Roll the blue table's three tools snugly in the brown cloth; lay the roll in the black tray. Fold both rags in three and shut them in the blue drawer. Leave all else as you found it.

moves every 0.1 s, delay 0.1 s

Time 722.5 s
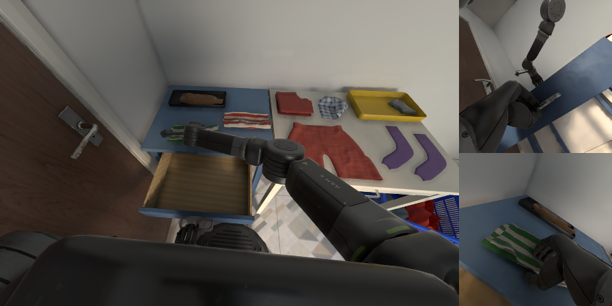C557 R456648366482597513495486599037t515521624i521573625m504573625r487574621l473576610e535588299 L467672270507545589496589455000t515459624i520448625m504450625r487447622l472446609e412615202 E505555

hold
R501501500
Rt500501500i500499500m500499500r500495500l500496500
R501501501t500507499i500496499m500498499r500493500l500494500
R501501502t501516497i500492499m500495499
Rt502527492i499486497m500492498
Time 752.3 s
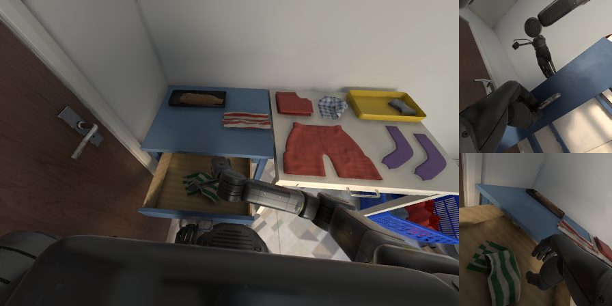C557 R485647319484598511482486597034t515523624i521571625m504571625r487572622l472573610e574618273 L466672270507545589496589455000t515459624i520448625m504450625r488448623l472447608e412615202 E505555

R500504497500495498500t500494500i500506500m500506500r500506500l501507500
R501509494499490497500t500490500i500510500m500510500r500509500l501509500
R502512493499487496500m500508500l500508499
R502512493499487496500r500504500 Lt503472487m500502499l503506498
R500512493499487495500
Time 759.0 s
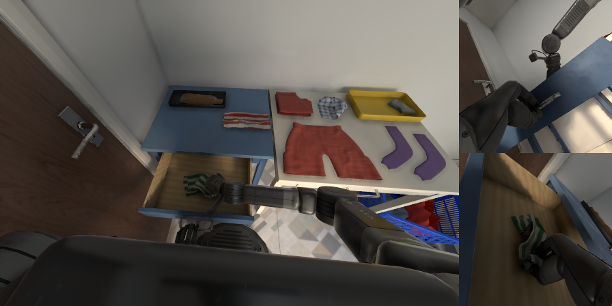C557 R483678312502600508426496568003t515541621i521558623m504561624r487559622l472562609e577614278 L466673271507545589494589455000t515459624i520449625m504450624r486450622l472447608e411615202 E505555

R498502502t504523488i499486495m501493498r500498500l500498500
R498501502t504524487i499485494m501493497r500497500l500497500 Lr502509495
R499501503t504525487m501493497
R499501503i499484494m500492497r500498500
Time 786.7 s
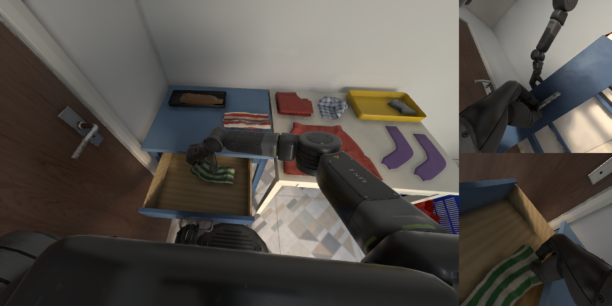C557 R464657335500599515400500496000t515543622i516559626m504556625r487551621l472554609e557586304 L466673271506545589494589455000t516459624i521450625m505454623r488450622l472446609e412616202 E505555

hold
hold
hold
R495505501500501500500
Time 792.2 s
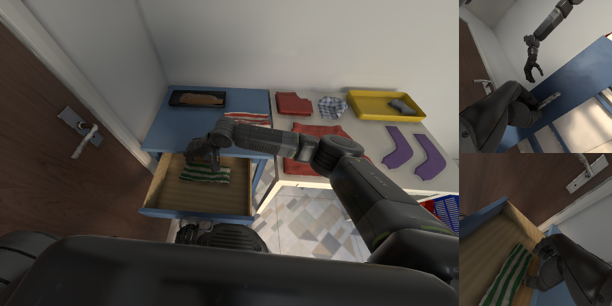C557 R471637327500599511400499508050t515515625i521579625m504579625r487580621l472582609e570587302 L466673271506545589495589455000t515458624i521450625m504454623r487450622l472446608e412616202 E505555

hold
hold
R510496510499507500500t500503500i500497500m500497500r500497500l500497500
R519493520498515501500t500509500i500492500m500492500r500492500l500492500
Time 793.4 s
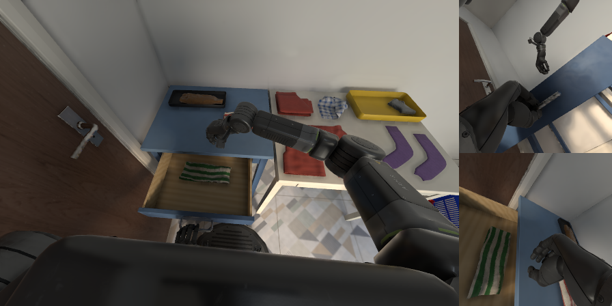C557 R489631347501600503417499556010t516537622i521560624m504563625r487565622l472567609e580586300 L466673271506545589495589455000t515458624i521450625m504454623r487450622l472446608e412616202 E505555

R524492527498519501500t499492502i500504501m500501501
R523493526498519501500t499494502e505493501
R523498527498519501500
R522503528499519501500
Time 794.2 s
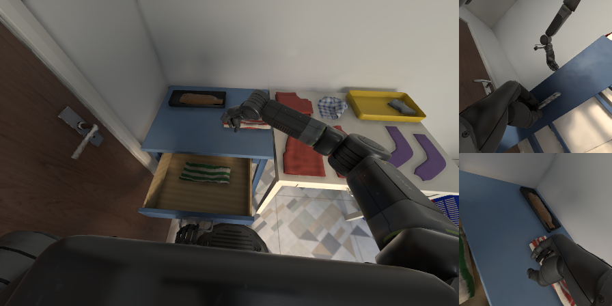C557 R506631369498600499456500590020t515529625i521564625m504564626r487565622l472567609e582585300 L466673271506545589494589455000t515458624i521450625m504454623r487450622l472446608e412616202 E505555

R521507529500519501500
R521507529500519501500
R521507529500519501500
R521507530500519501500
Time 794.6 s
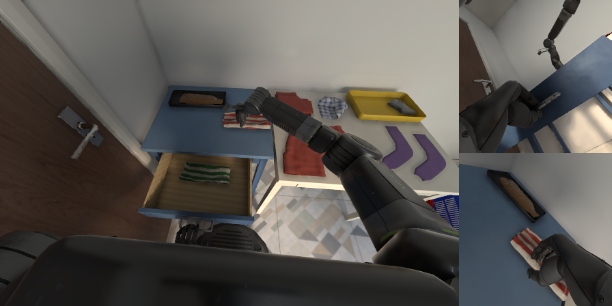C557 R514634381496600499481500598020t515529625i521564625m504564626r487565622l472567609e578585301 L466673271506545589494589455000t515458624i521450625m504454623r487450622l472446608e412616202 E505555

R521507529501519501500
R521507528501518501500
R513510517500512500500
R506514508e491500502
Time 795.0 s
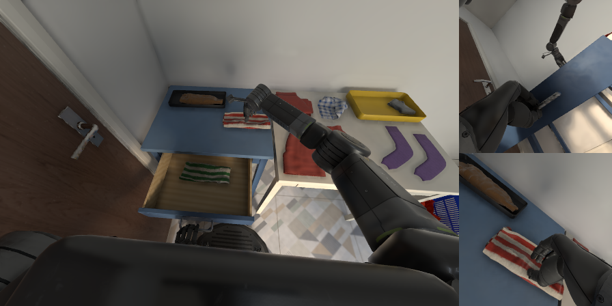C557 R523637392495600500506500600020t515529625i521564625m504564626r487565622l472567609e571585303 L466673270506545589494589455000t515458624i521450625m504454623r487450622l472446608e412616202 E505555

R501518501e495504499 Lt502471486i498521490
R501517500501500500500e497505498
R500510499
R500504499
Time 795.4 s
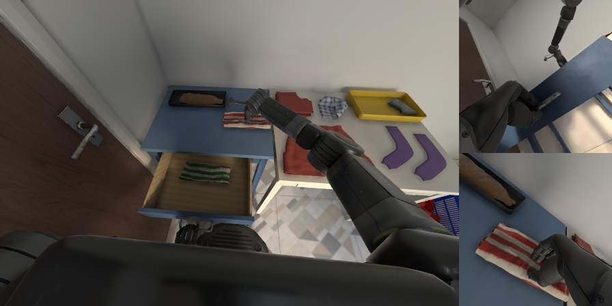C557 R523644393495600500508500600020t515529625i521564625m504564626r487565622l472567609e568585303 L466673270506545589495589455000t515459624i520450626m504454623r487450622l472446608e412616202 E505555

hold
hold
R500500500
R500503500
R500506499
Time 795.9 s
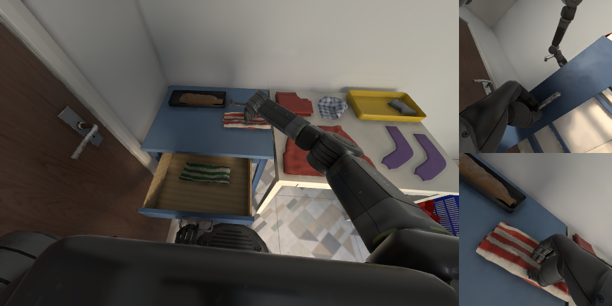C557 R523645393495600501508500600020t515529625i521564625m504564626r487565622l472567609e568586303 L466673270506545589495589455000t515459624i520450626m504454623r487450622l472446608e412616202 E505555

R500507499
R501507499
R500507500
R500506499
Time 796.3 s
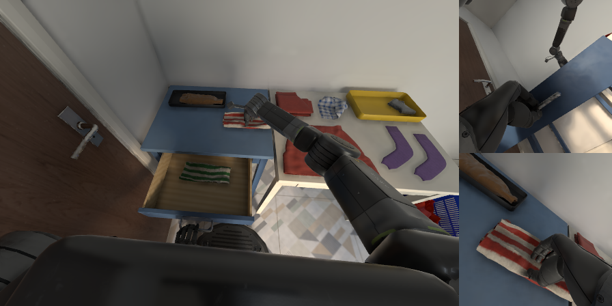C557 R523648392495600500508500600020t515529625i521564625m504564626r487565622l472567609e567587302 L466673270506545589495589455000t515459624i520450626m504454623r487450622l472446608e412616202 E505555

R500504499
Rt501499500
R501502500
Rt501498500
R500501499
hold
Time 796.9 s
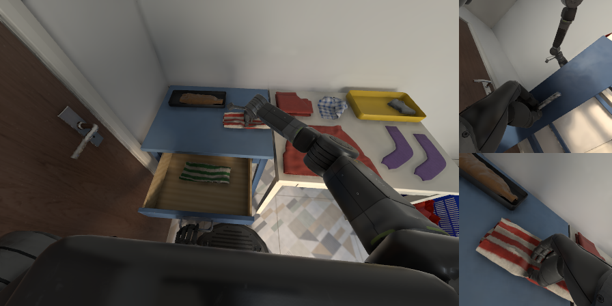C557 R523648393495600501508500600019t515530624i521564625m504564625r487565622l472567609e566587302 L466673271506545589495589455000t515459624i520450626m504454623r487450622l472446608e412616202 E505555

Rm500501500
Rt500498500
hold
R501501500
Rt500498501
Rt500501500i500499500r500496500l500496500
R501501499t501506499i500497499m500499500r500495500l500495500
R500501494t501509498i500495499m500498500r500495500l500495500
R499501490t500506498i500497499
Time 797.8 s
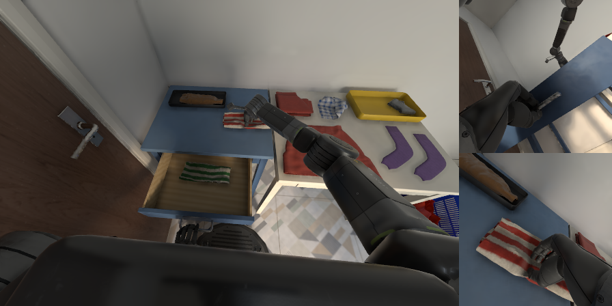C557 R523648392495600501508500600017t515531624i521563625m504564625r487561622l472563609e566588302 L466673271506545589495589455000t515459624i520450626m504454623r487450622l472446608e412616202 E505555

R499501486t500502500
R500501486t500498500r500499500l500499500
R499501485t500497501i500501501
R499501486t499497501r500499500
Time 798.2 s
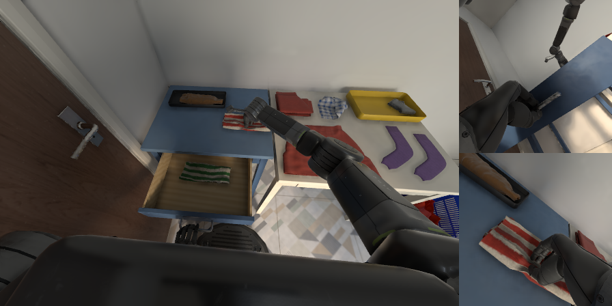C557 R522649388495600501508499600010t516536623i521560624m504562625r487559622l472561609e570590301 L466673271506545589495589455000t515459624i520450626m504454623r487450622l472446608e412616202 E505555

R499501486t499497501i500501501
R499501486l501499500
R499501486r500499500 Lt502470485r500501500
R499502486
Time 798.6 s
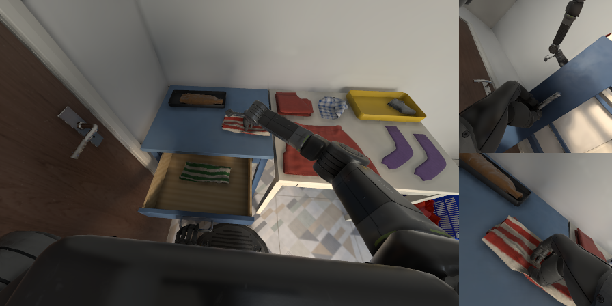C557 R522649383495600501508499600014t515533624i521562625m504563625r487558622l472560609e574591299 L466673271506545589495589455000t515459624i520450626m505454623r487450622l472446608e412616202 E505555

R500502486
R499501486
R499501485t500499500
R499502485
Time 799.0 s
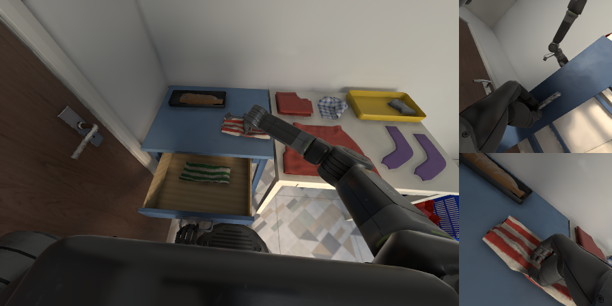C557 R521648378495600501508499600014t515533624i521562625m504563625r487557622l473559609e577593297 L466673271506545589495589455000t515459624i520450626m504454623r487450623l472446608e412616202 E505555

R499502486
R499502486
R499502486
R499502485
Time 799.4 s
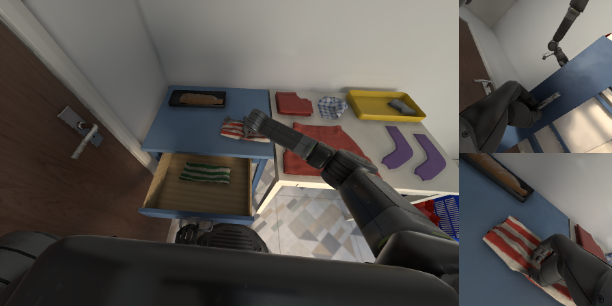C557 R520649373495600501508499600015t515532624i521562625m504563625r487557622l473559609e580595295 L466673271506545589495589455000t515459624i520449626m504454623r487450623l472446608e412616202 E505555

R499502486
R499501486
R499501486
R499502485
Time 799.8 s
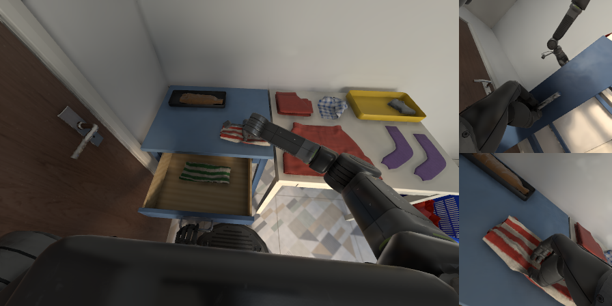C557 R520649368495600501508499600015t515532624i521562625m504563625r487557622l473559609e582597293 L466673271506545589495589455000t515459624i520449626m504454623r487450623l472446608e412616202 E505555

R499502486
R499501487
R499501491
hold
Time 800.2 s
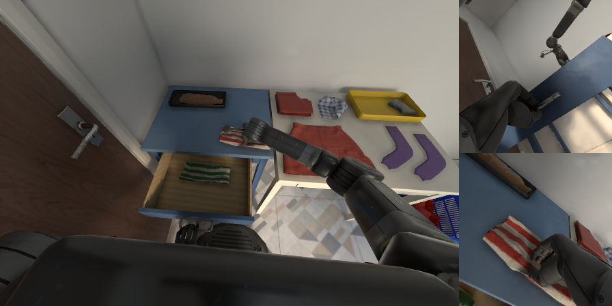C557 R519649363495600501508499600015t515532624i521562625m504562625r487557622l473559609e584598291 L466673271506545589495589455000t515459624i520449626m504454623r487450623l472446608e412616202 E505555

hold
hold
R500494500499497500500t500499501i500501500m500500501r500501500l500501500 Lr500502499
R499489499499495500500t500496501i500504500m500503501r500506500l499506500
R499484500500493500500t500494500i500506500m500506500r500509500l500508500
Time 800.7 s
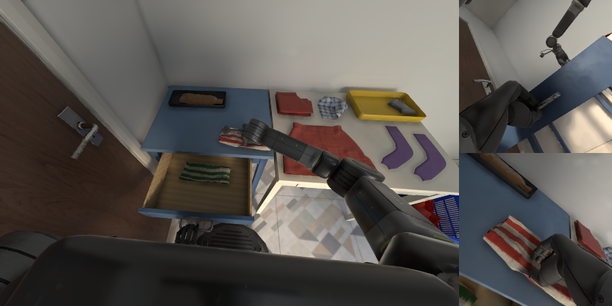C557 R519648362495600500507500600016t515531624i521562625m504563625r487557622l473559609e585598291 L466673271506545589495589455000t515459624i520449626m504454623r487450622l472446608e412616202 E505555

R499483500500493500500t500494500i500506500m500506500r500509500l500508500
R499482501500493499500r500507500l500507500
R498484501499493499500
R494487503500488499500t500494500i500506500m500506500r500508500l500508500
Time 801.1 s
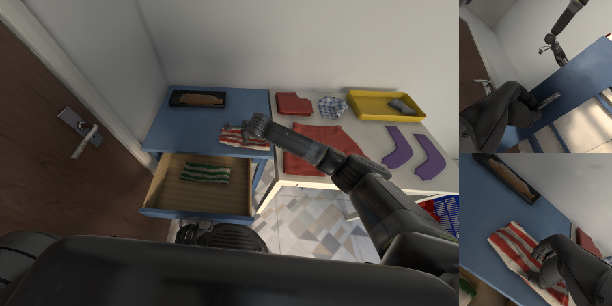C557 R518642361496600500497500600028t515525624i521569625m504569625r487568622l472569609e587595292 L466673271506545589495589455000t515459624i520450626m504454623r486451622l471446608e412616202 E505555

R490491505500483500500t500489500i500511500m500511500r500511500l500512500
R488494505500480499500l500509500
R488494505500480499500r500505500
R487495505501480500500
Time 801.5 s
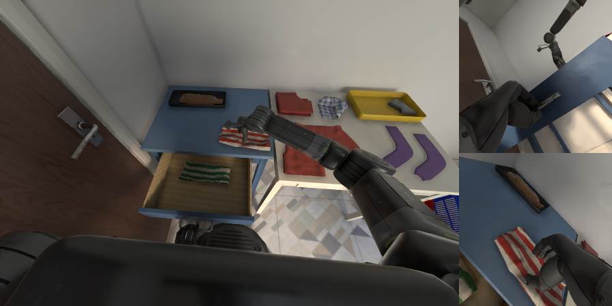C557 R515638363497600499481500598045t515517624i521577625m504577626r487577622l472580610e587592294 L466673271506545589495589455000t515459624i520450626m504454623r486451622l471446608e412616202 E505555

R487495506501479500500l500501500e498488508
R487494505501479500500
R488493505501480499500
R488494505500480499500
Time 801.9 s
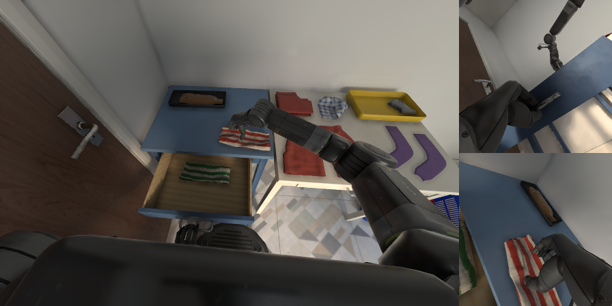C557 R510636365498600499451500587051t515514624i521580625m504580626r487580622l472582609e586587297 L466673271506545589495589455000t515459624i520450626m504454623r486451622l471446608e412616202 E505555

R488495505500480499500
R488498505501480500500
R489501505502481500500
R489502505502482499500
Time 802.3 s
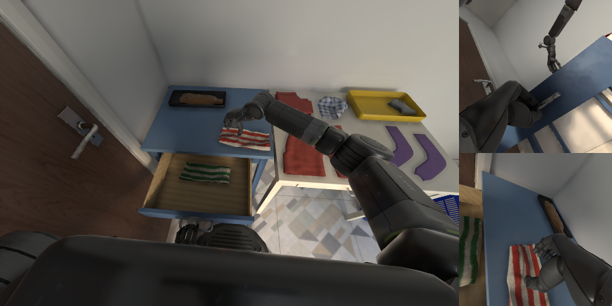C557 R505635367500600499429500571051t515514624i521580625m504580626r487580622l472583609e582584300 L466673270506545589495589455000t515459624i520450626m504454623r486451622l471446608e412615202 E505555

R489503505502482499500
R489503505502482499500
R489503505502481499500
R489503505502481499500
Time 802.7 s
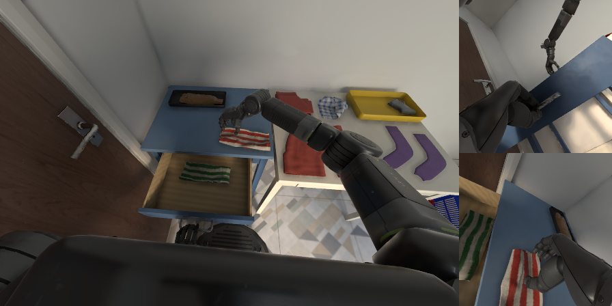C557 R501636369501600502414500552051t515514624i521580625m504580626r487580622l472583609e576584302 L466673270506545589495589455000t515459624i520450626m504454623r486451622l471446608e412615202 E505555

R489503505502482499500
R490503505502482499500
R490502505502482499500
R494501503502488500500
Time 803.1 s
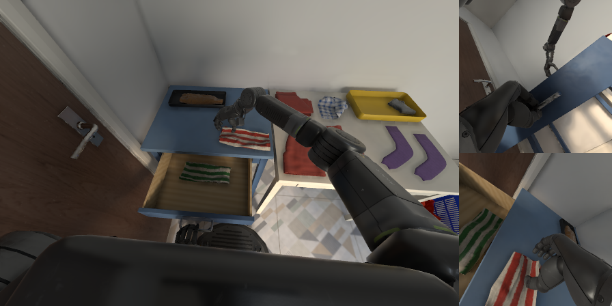C557 R496637371501600504404500528051t515514624i521580625m504580626r487580622l472583609e567583304 L466673270506545589495589455000t515459624i520450626m504454623r486451622l471446608e412615202 E505555

hold
hold
hold
R501500500
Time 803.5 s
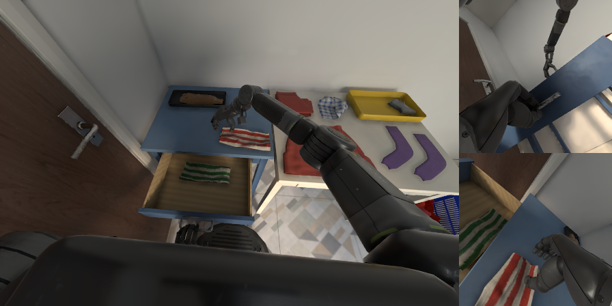C557 R494638372501600506402499518051t515514624i521580625m504580626r487580622l472583609e563582305 L467673270506545589495589455000t515459624i520450626m504454623r486451622l471446608e412615202 E505555

R500502500t500499500i500501500m500501500r500501500l500501500
R500506500
R501509500
R501509500
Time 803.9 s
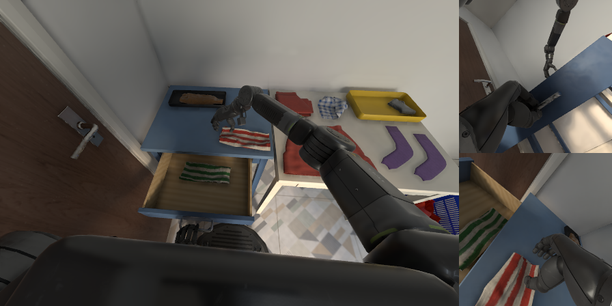C557 R494639372501600506402500518052t515513624i521580625m504581626r487581622l472583609e562583305 L466673270506545589495589455000t515459624i520450626m504454623r486451622l471446608e412615202 E505555

R500509500499500500500
R500509500
R500510499
R501510500
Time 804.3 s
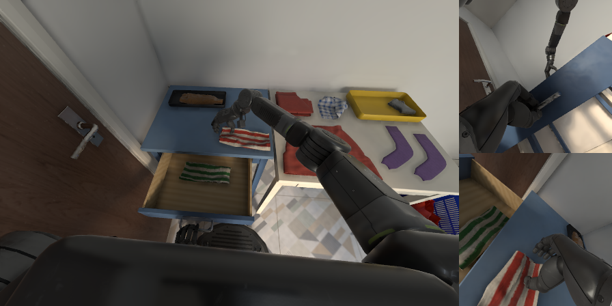C557 R494643372501600505402500518053t515513624i521581625m504581626r487581622l472584609e560584304 L466673270506545589495589455000t515459624i520450626m504454623r486451622l471446608e412615202 E505555

R501510500
R501509500
R500507499
hold
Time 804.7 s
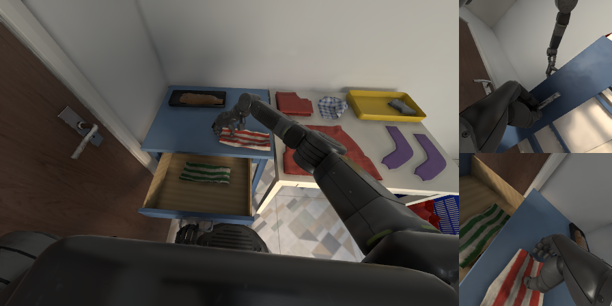C557 R494647372501600505402500518053t515513624i521581625m504581626r487581622l472584609e558586304 L467673270506545589495589455000t515459624i520450626m504454623r486451622l471446608e412615202 E505555

Li499521489r501503499l500503500
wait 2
R501500500
R501501500 Li499520490l500505499
hold
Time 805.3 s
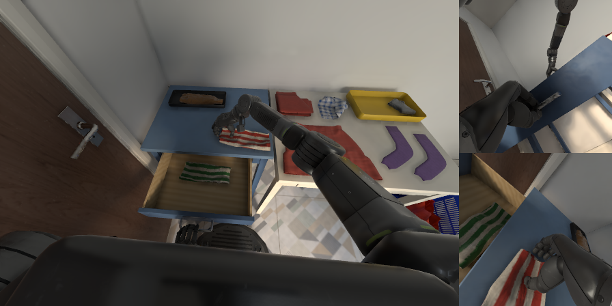C557 R494648372501600505402500518053t515513624i521581625m504581626r487581622l472584609e558586304 L466673270506545589495589455000t515459624i520450625m504454623r487451622l471446609e412616202 E505555

hold
R500501500
hold
Rt501500500 Ll501506498
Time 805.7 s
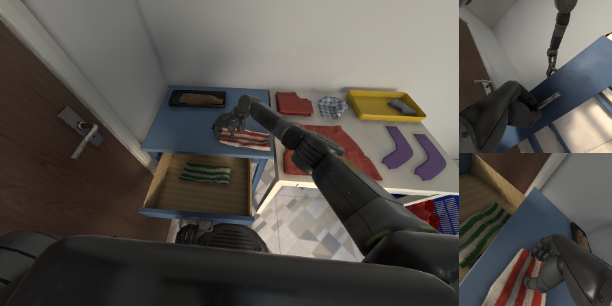C557 R494648372501600505402500518053t515512624i521581625m504581626r487581622l472584609e558586304 L466673270506545589494589455000t515459624i521450625m505454623r487451622l471446609e412615202 E505555

R501501500
R502502500t501503500i500499500m500499500r500496500l500495500
Rt501510500i500495500m500497500r500494500l500494500
R503502499t500505500m500495500r500496500l500497500
R504502499t501511499i500495500m500497499r500496500l500497500
